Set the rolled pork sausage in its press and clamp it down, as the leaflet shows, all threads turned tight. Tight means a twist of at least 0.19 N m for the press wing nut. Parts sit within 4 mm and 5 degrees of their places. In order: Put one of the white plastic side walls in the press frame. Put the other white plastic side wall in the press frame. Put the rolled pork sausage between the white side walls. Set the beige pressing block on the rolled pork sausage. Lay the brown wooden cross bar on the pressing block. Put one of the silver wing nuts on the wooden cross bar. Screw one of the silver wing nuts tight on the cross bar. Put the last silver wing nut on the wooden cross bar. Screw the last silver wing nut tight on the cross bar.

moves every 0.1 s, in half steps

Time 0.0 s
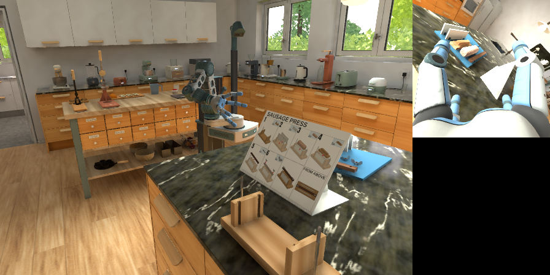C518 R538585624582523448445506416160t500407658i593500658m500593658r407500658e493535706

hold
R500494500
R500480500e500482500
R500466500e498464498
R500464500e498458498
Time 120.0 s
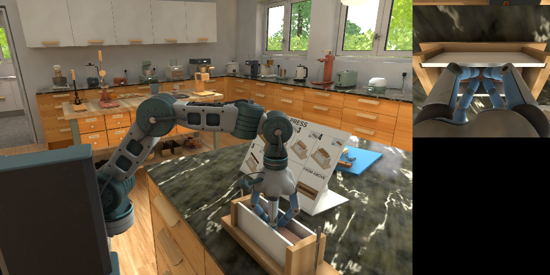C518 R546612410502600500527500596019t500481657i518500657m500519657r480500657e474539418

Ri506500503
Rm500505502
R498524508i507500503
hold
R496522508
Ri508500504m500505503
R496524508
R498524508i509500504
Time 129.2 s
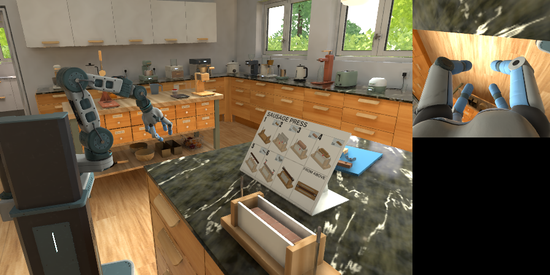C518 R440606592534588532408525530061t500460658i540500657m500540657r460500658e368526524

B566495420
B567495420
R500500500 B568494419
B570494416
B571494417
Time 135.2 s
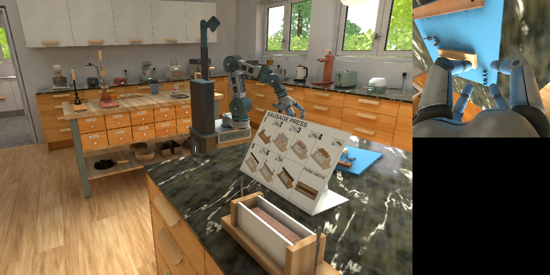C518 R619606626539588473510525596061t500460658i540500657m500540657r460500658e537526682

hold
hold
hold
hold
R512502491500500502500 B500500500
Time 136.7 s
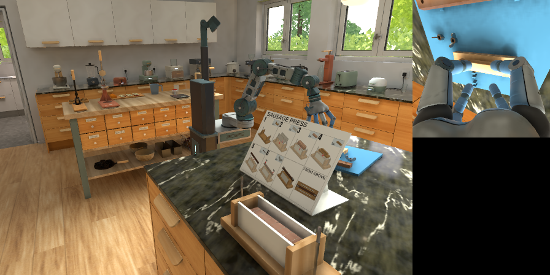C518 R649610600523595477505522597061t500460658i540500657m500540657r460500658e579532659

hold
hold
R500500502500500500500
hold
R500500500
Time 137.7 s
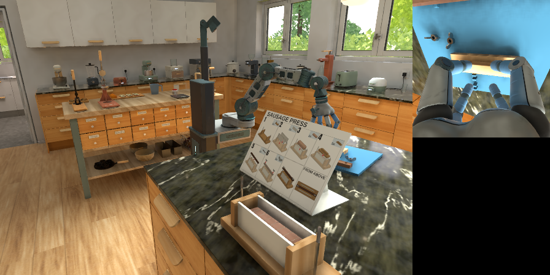C518 R652613598513598487504513599061t500460658i540500657m500540657r460500658e587537654

R515528487523500525500
R511534488519500521500
R506542494513500515500
R502540496508500506500t500513500i488500500m500488500r513500500
R500530498
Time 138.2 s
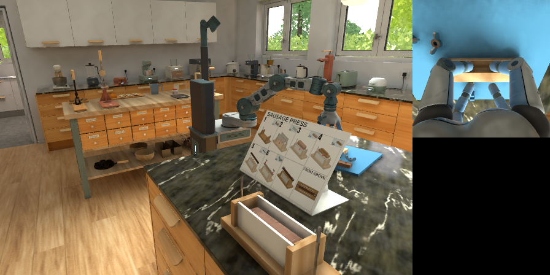C518 R654623596500600500503500600048t500467658i535500658m500534658r466500658e600552644

R500518500t500513500i488500500m500488500r513500500
Rt500502499i494500500m500494500r502500499
Rt500508496i489500495m500489495r513500494
Rt500517491i476500487m500476487r526500486
Rt500523488i468500481m500468481r534500480
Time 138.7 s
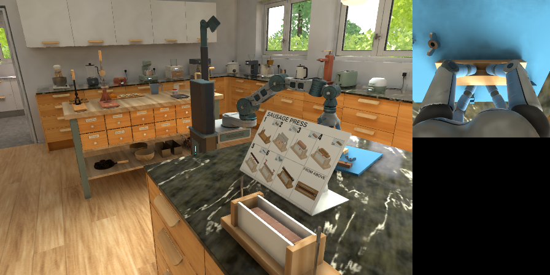C518 R654624596500600500503500600036t500473657i528500657m500528657r472500657e600552644

Rm500470483r532500482
R500500500i470500483
Rt500520490
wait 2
R498488500498502500500
R496474502498504498500
R484458503494512494500
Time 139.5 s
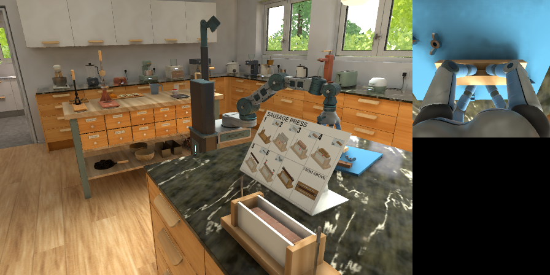C518 R653621596501600499505501600035t500473656i527500657m500527656r472500657e600551645

R470446505492522490500
R460446508489528485500
R455454510489528483500
R452460510487528481500e418444538
R450462510487528479500e414450542
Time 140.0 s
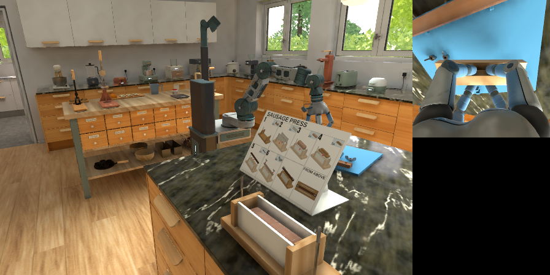C518 R643610598514598486530509595035t500473656i527500656m500527656r472500657e583535654

R446466510487528477500
R447468512489526477500
R447470512489526477500
R444468509491528478500
R441468511493530478500
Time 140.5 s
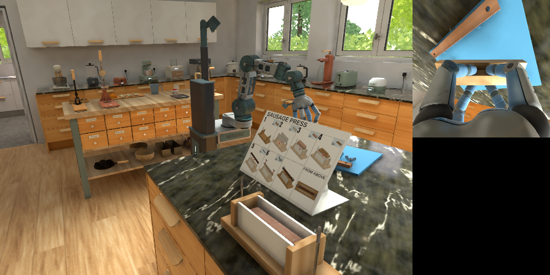C518 R629602600529591470556509583035t500473656i527500656m500527656r472500657e562526667

R439468513495530480500
R435466513499532484500
R433464511503532486500
R431464511509534488500
R427464511510534490500
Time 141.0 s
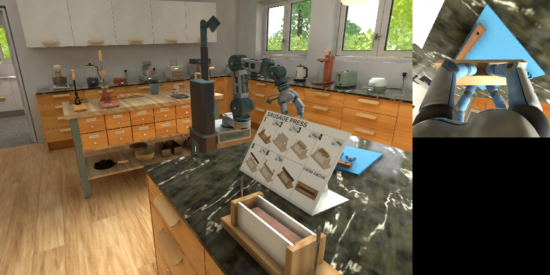C518 R611593603531587462578499562035t500473656i527500656m500527656r472500657e545525681

R427462511510536492500
R429462513510536494500
R429462511510536492500
R429462511510536492500i470499483m499470483r531499483
R429462511510536492500
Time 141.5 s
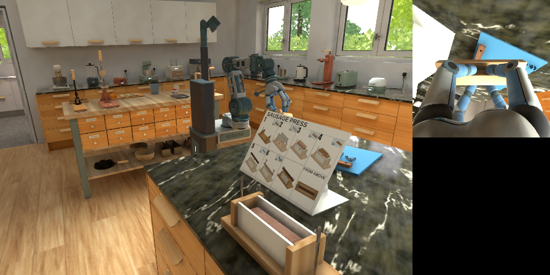C518 R592583607525588460594488533035t500473656i527500656m500527656r472500657e536528691

R433462511508534494500
R448470508506526494500
R466478504504518496500
R484488501i470499483m499470483r531499483
Ri470499483m499470483r531499483
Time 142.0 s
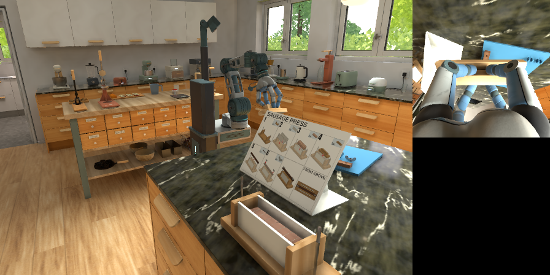C518 R583578608522589460597483516035t500473656i527500656m500527656r472500657e532530696

Ri470499483m499470483r531499483
Ri470499483m499470483r531499483
Ri470499483m499470483r531499483
R500498502i470499483m499470483r531499483 B498500500
Ri470499483m499470483r531499483 B493500500
Ri470499483m499470483r531499483 B486500500
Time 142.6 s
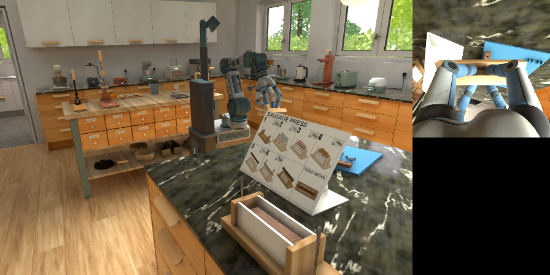C518 R581578607522589460597484516035t500473656i527500656m500527656r472500657e531530695

Ri470498483m499470483r531498483 B477500500
Ri470498483m499470483r531498483 B470500501
Ri470498483m499470483r531498483 B463500501
Ri470498483m499470483r531498483 B456500501
Ri470498483m499470483r531498483 B450500501
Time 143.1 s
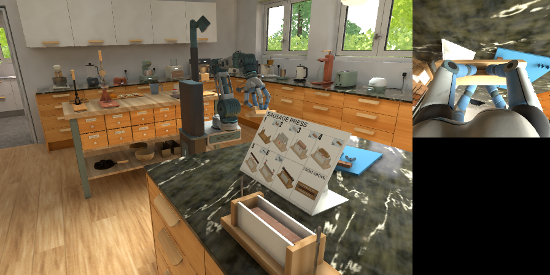C518 R563578599521589460597484516035t500473656i527500656m500527656r472500657e516530688

Rt500519491i470498483m499470483r531498483 B445500501
Ri470498483m498470483r531498483 B440500500
Ri470498483m498470483r531498483 B436500499
Ri470498483m498470483r531498483 B433500499
Ri470498483m498470483r531498483 B431500499
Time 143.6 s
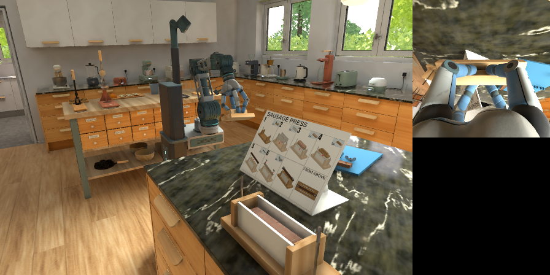C518 R532578583521589460597484516035t500473656i527500656m500527656r472500657e486530673

Ri470498483m498470483r531498483 B429500499
Ri470498483m498470483r531498483 B429500499
Ri470498483m498470482r531498483 B429500499
Ri470498483m498470482r531498483 B430500499
Ri470498483m498470483r531498483 B433500499
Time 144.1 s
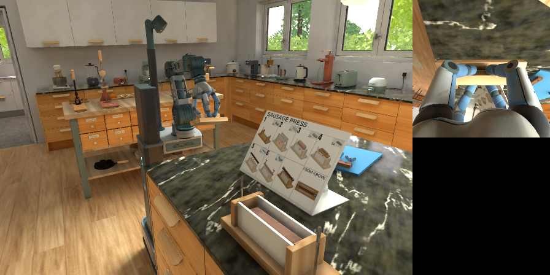C518 R497578566521589460597483515035t500473656i527500656m500527656r472500657e451530656

Ri470498483m498470483r531498483 B436500499
Ri470498483m498470483r531498483 B439500499
Ri470498482m498470482r531498483 B444500500
Ri470498482m498470482r531498483 B449500500
Ri470498483m498470483r531498483 B455500500
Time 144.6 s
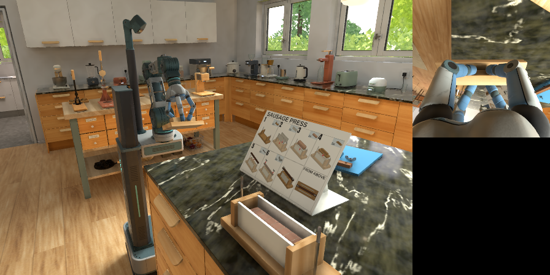C518 R469578553521589460597483515035t500473656i527500656m500527656r472500657e422530642

Ri470498483m498470483r531498483 B461500499
Ri470498483m498470482r531498483 B468500499
Ri470498483m498470482r531498483 B476500500
Ri470498483m498470483r531498483 B484500500
Ri470498483m498470483r531498483 B491500500
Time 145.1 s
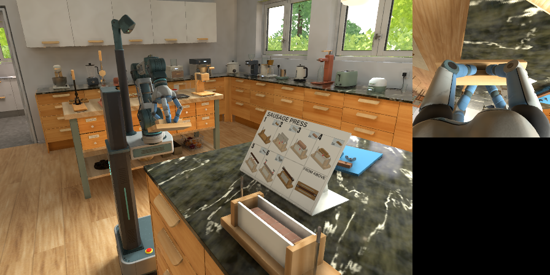C518 R456578547521589460597483515035t500473656i527500656m500527656r472500657e407530635

Ri470498483m498470483r531498483 B496500501
Ri470498483m498470483r531498483 B496500505
Ri470498483m498470483r531498483 B492500511
Ri470498483m498470483r531498483 B487500517
Ri470498483m498470483r531498483 B481499524
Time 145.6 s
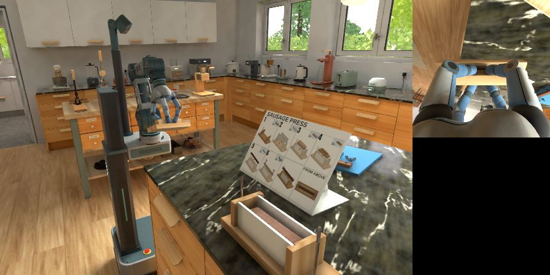C518 R456578547523589461597484519035t500473656i527500656m500527656r472500657e404530634

Ri470498483m498470483r531497483 B477499530
Ri470497483m498470483r531497483 B472499535
Ri470497483m498470483r531497483 B468499540
Ri470497483m498470483r531497483 B464498546
Ri470497483m498470483r531497483 B460498551
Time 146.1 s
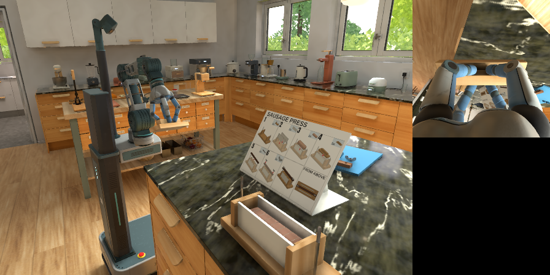C518 R456578549529589464593484533035t500473656i527500656m500527656r472500657e392530627

Ri470497483m498470483r531497483 B455498554
R500498500i470497483m498470483r531497483 B452497559
Ri470497483m498470483r531497483 B449497565
R502500502i470497483m498470483r532497483 B446496567
Ri470497483m498470483r532497483 B443496570
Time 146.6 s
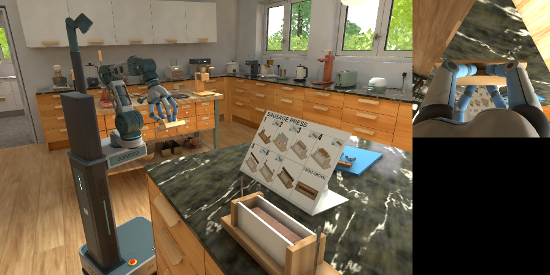C518 R454578551536589472582484555035t500473656i527500656m500527656r472500657e374530612

Ri470497483m498470483r532497483 B440496573
R500498500i470497483m498470483r532497483 B438495575
Ri470497483m498470482r532497482 B437495579
Ri470497483m498470482r532497482 B435495580
Ri470497483m498470482r532497482 B434495581
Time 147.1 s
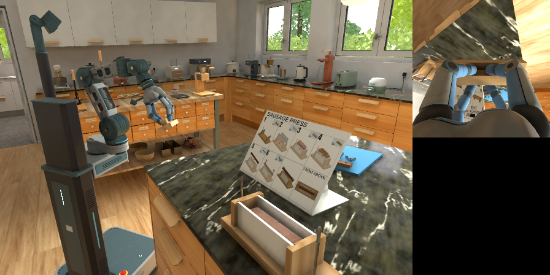C518 R451578552543589484562484577035t500473656i527500656m500527656r473500657e357530587

Ri470497483m498470483r532497483 B433494583
Ri470497483m498470483r532497483 B432494584
Ri470497483m498470483r532497482 B432494583
Ri470497483m498470483r532497482 B432494583
Ri470497483m498470483r532497482 B433494582
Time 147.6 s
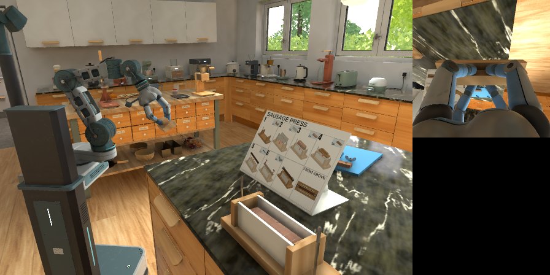C518 R448578553546589499534484593035t500473656i527500656m500527656r473500657e348530556

Ri470497483m498470483r532497482 B434494581
Ri471497483m498470483r532497482 B435495579
Ri471497483m497470483r532497482 B436495577
Ri471497483m497470483r532497482 B438495576
Ri470497483m497470483r532497482 B441495575
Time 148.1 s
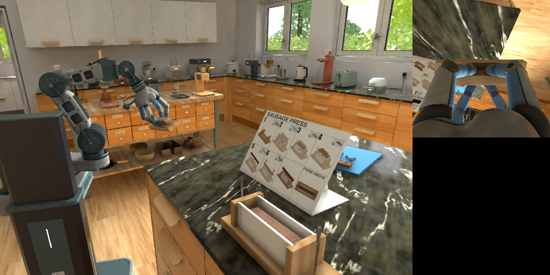C518 R445578553544589513505483599035t500473656i527500656m500527656r473500657e348530525

Ri470497483m497470483r532497482 B443495570
Ri471497483m497470483r532497482 B446496566
Ri471497483m497470483r532497482 B449496561
Ri471497483m497470483r532497482 B452496557
Ri471497483m497470483r532497482 B455497552
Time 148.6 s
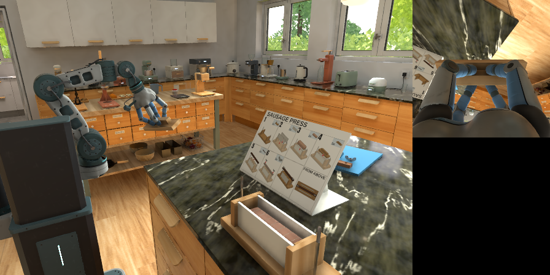C518 R443578553539589524479484596035t500473656i527500656m500527656r473500657e356530500

Ri471497483m497470483r532497482 B459497545
R500498500i471497483m497470483r532497482 B464498541
Ri471497483m497470483r532497482 B468498536
Ri471497483m497470483r532497482 B472499530
Ri471497483m497470483r532497482 B476499524
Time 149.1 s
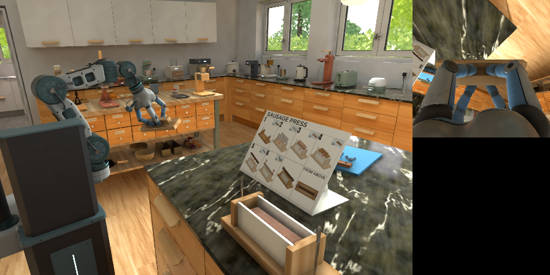C518 R442578551535589529464483592035t500473656i527500656m500527656r473500657e365530486

Ri471497483m497470483r532497482 B481499518
R500498500i471497483m497470483r532497482 B486499514
Ri471497483m497470483r532497482 B490499509
Ri471497483m497470483r532497482 B495499505
Ri471497484m497470483r532497482 B496499500
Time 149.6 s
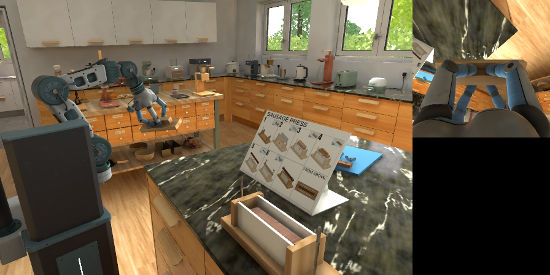C518 R442578550534589531461483591035t500473656i527500656m500527656r473500657e369530480

Ri471497484m497470483r532497482 B489499493
Ri471497484m497470483r532497482 B476500484
Ri471497484m497470483r532497482 B463501470
R504500494i471497484m497470483r532497482 B453502458
Ri471497484m497470483r532497482 B445503453
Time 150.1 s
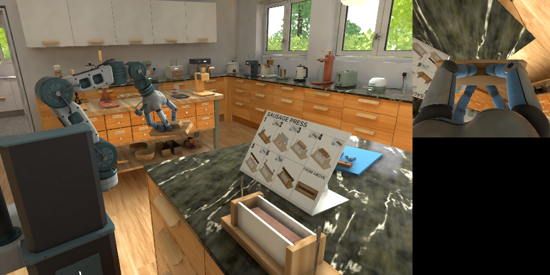C518 R459578530536589528467484593035t500473656i527500656m500527656r473500657e379530468

R500498496i471496484m497470483r532497482 B440503450
Ri471496484m497470483r532496482 B437504449
Ri471496484m497470483r532496482 B438504449
Ri471496484m497470483r532496482 B441504454
Ri471496484m497471483r532496482 B447504460
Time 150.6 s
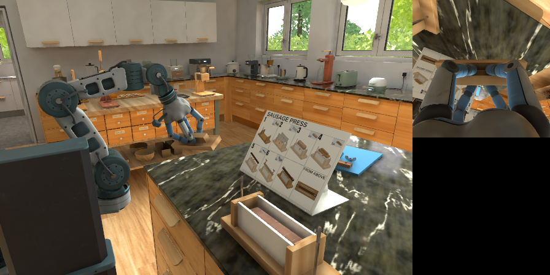C518 R488578486540589522483483597035t500473656i527500656m500527656r473500657e399530438

R498498502500502500500i471496484m497471483r532496482 B455503467
Ri471496484m497471483r532496482 B465503477
Ri471496483m497471483r532496481 B478502486
R498498504i471496483m497471483r532496481 B491502496
Ri471496483m497471483r533496481
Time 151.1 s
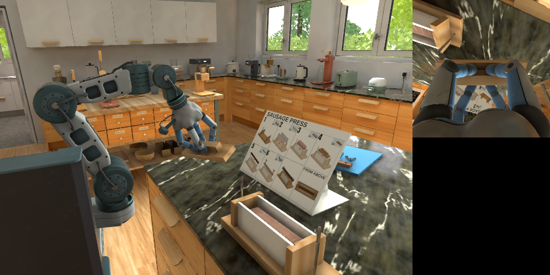C518 R497578467541589519491483598035t500473656i527500656m500527656r473500657e406530423

Ri471496484m497471483r532496482
Ri471496484m497471483r532496482
Ri471496484m497471483r532496482
Ri471496484m497471483r532496482
Ri471496484m497471483r532496482
Ri471496484m497471483r533496482
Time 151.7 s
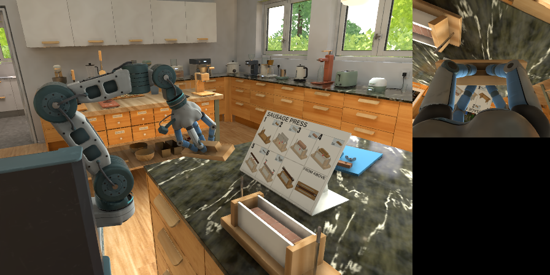C518 R497578468541589519490483598035t500473656i527500656m500527656r473500657e406530423

Ri471496483m497471483r533496481
Ri471496484m497471483r532496482
Ri471496484m497471483r532496482
R506496492i471496484m497471483r532496482 B500500500
R517490481502502500500i471496483m497471483r533496481
R534484462502506500500i471496483m497471483r532496481
R551476440502508500500i471496484m497471483r532496482
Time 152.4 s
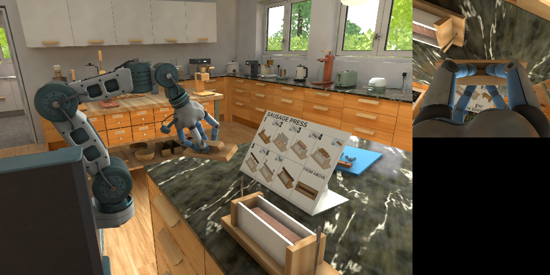C518 R500576464541589519492483598035t500473656i527500656m500527656r473500657e408529423

R563474427500510498500i471496484m497471483r532496482
R568474419500512496500i471496484m497471483r532496482
R570478421496514494500i471496483m497471483r533496481
R570484419492514494500i471496483m497471483r532496481
R572490421490514496500i471496483m497471483r532496481
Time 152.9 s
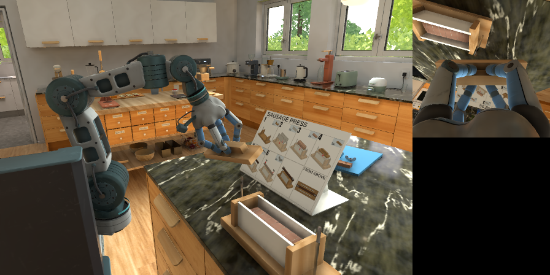C518 R518570443545588512502485599035t500473656i527500656m500527656r473500657e419526423

R572496419488516499500i471496484m497471483r532496482
R570504421490514510500i471496484m497471483r532496481
R567514427491512522500i471496484m497471483r533496481
R565524431493512530500i471496483m497471483r532496481
R561534439497512532500t499518492i471496484m497471483r532496482
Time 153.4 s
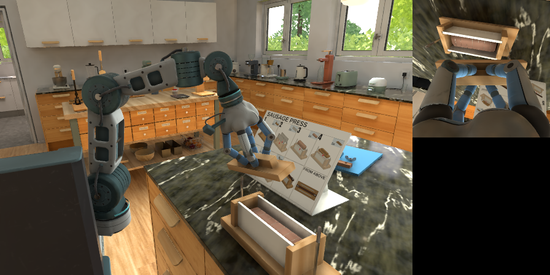C518 R535573422533594500515495599035t500473656i527500656m500527656r473500657e443526424

R546538454499510528500i471496484m497471483r532496482
R530534467499506520500t499519491i471496484m497471483r533496481
R519528483499504514500i471496484m497471483r533496481e557528525
R515524489499504512500i471496484m497471483r533496481e554534539
R515526489499504512500i471496483m497471483r532496481e553540532
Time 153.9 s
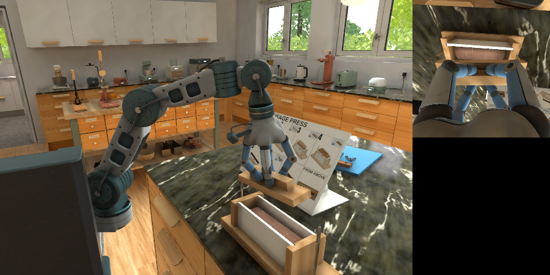C518 R543581414514599498522499598035t500473656i527500656m500527656r473500657e465536425

R513538485499504514500i471496483m497471483r532496481e550544510
R511558478501506518500i472496484m497471483r532496481e553548488
R513566481501508518500i472496484m497471483r532496481
R510554490501506512500i472496484m497471483r532496481
R504530498i472496484m497471483r532496481
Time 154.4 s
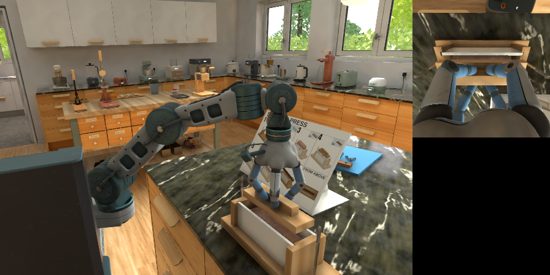C518 R546595410500600499527501596035t500473656i527500656m500527656r473500657e477547424

Ri472495484m497471483r532496481
Ri472495484m497471484r532496482
R500498500i472495484m497471484r532496482
Ri472495484m497471483r532496481
Ri472495484m497471483r532495481
R498500500i472495484m497471483r532495481
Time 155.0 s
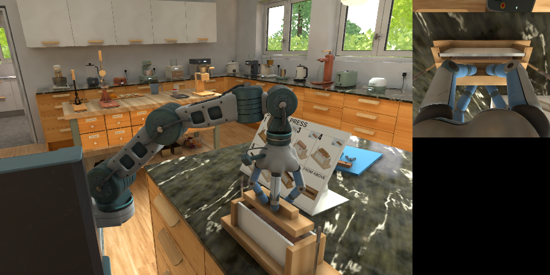C518 R546597410500600499527501596035t500473656i527500656m500527656r473500657e477547424

R494502502i472495484m497471484r532495482
R494504502i472495484m497471484r532495482
R494502502500500498500i472495484m497471483r532495481
R496506498i472495484m497471483r532495481
R496508500i472495484m497471483r532495481
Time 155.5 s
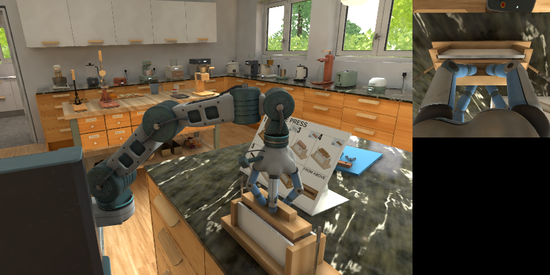C518 R545599410501600499527500596035t500473656i527500656m500527656r473500657e475545425

R500510500i472495484m497471483r532495481
R500510500i472495484m497472483r532495481
R498510500i472495484m497472483r532495481
R498510500i472495484m497472484r532495482
R500510500i472495484m497472484r532495482
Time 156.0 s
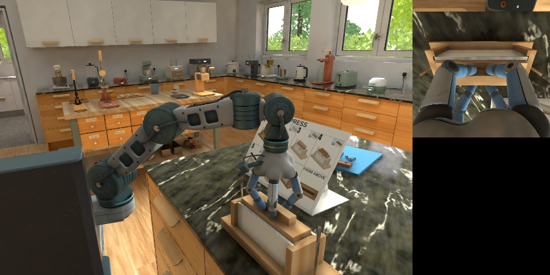C518 R545602410500600499527501596035t500473656i527500656m500527656r473500657e475547426

R500510500i472495484m497472484r532495482
R500508500i472495484m497472484r532495482
R498510502i472495484m496472484r532495482e502510500
R498510500i472495484m496472484r532495482
R500510500i472495484m496472484r532495482
